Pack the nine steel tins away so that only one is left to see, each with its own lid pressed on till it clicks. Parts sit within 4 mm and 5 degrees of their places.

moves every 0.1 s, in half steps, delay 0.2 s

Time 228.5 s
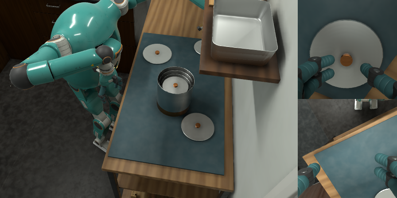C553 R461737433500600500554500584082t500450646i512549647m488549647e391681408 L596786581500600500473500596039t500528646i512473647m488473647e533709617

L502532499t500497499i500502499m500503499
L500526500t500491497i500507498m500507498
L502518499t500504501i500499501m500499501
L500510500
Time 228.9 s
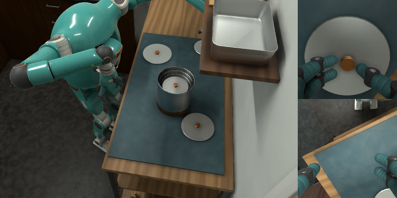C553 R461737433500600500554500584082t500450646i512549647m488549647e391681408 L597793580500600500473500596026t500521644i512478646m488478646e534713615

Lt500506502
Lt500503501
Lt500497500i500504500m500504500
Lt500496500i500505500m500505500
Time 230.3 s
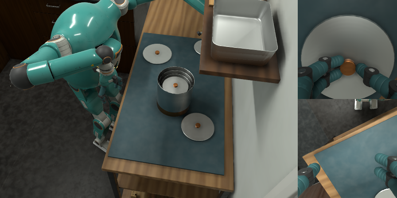C553 R461737433500600500554500584082t500450646i512549647m488549647e391681408 L597795580500600500473500596016t500519645i512487647m488486646e534713615

Lt500480491i500514494
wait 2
L500484500
L495466498
L477446485
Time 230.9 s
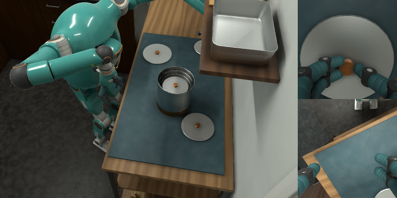C553 R461737433500600500554500584082t500450646i512549647m488549647e391681408 L597795580500600500473500596014t500517645i512487646m488486646e534713615

L455434472
L440428465t500479491i500515494m500517493
L432426462t500477489i500517492m500519492
L429424461t500474487i500520491m500522490
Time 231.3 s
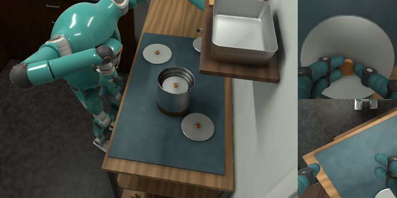C553 R461737433500600500554500584082t500450646i512549647m488549647e391681408 L591783577500600500473500596014t500517645i512487646m488486646e530706620

L429424461t500473486i500521490m500523489e480462516
L429424459
L428426457
L426428458
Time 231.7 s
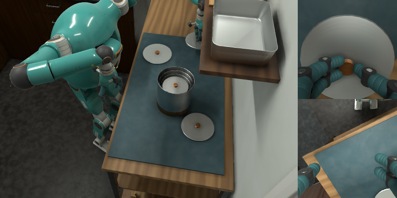C553 R461737433500600500554500584082t500450646i512549647m488549647e391681408 L577769570501600500473500596013t500517645i512488646m488486646e526700624

L426430458
L426434458498498501500
L425436456
L431444460
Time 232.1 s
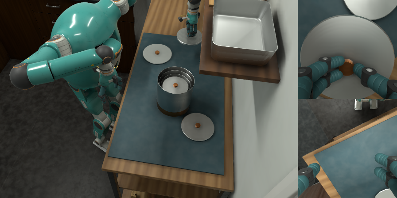C553 R461737433500600500554500584082t500450646i512549647m488549647e391681408 L560751560501600500473500596013t500517645i512488646m488486646e523694626

L442456466501500502500
L458472475
L472486483
L484494491
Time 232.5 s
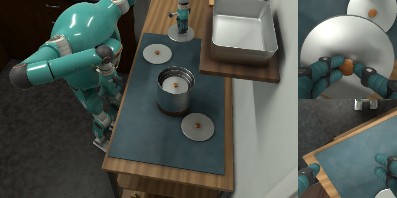C553 R461737433500600500554500584082t500450646i512549647m488549647e391681408 L546740552501600500473500596013t500517645i512488646m488486646e524691623

hold
hold
hold
B501499500
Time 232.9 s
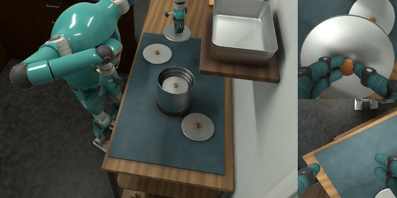C553 R461737433500600500554500584082t500450646i512549647m488549647e391681408 L543739550500600500473500596013t500517645i512488646m488486646e524691623

B502496500
B503492500
B505487500
B508483500
B509479500
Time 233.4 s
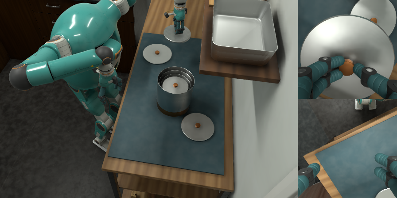C553 R461737430500600500554500584082t500450646i512549647m488549647e391681404 L542739547500600500473500596013t500517645i512488646m488486646e524691619

B511476499
B512473499
B513470500
B514467500
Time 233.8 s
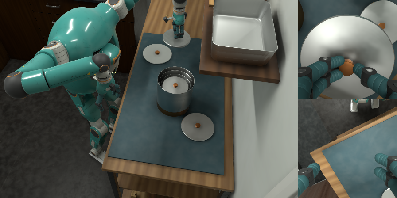C553 R459737420500600500554500584082t500450646i512549647m488549647e390681397 L541739538500600500473500596013t500517645i512488646m488486646e523691612

L499500498 B516465500
B517463499
B517462499
B517461500
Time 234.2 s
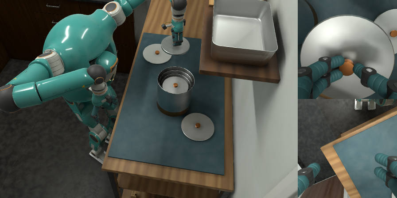C553 R456737403500600500554500584082t500450646i512549647m488549647e387681377 L539739520500600500473500596013t500517645i512488646m488486646e520691592

B517461500
B517462500
B516463499
B516464499
